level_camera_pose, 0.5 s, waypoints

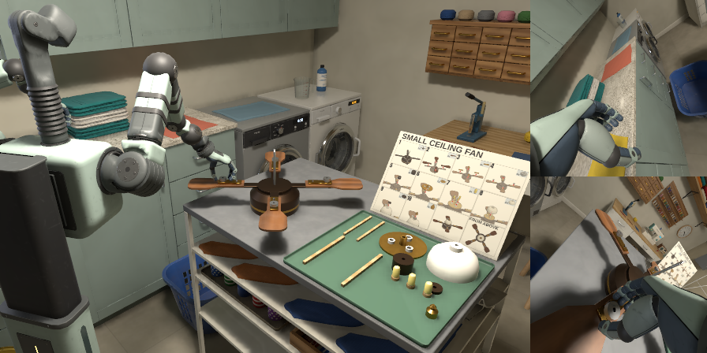R -159 595 1288, 0 100 0, 96 0 29, 38, tips 13 14 104, 18 65 105, 3 65 105, -10 65 102. L -743 431 1392, 0 100 0, -11 0 -99, 48, tips 13 -9 104, 17 -70 106, 4 -70 105, -10 -71 103. Base. Camera 712, -1 42 91, 100 1 0
R460649572500600500596500529038t500500500i500500500m500500500r500500500 L314608598500600500489500401048t500500500i500500500m500500500r500500500 B500500500

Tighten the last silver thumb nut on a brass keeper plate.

R460649572500600500534500594039t500502500r500499500 Li501500499m500499501
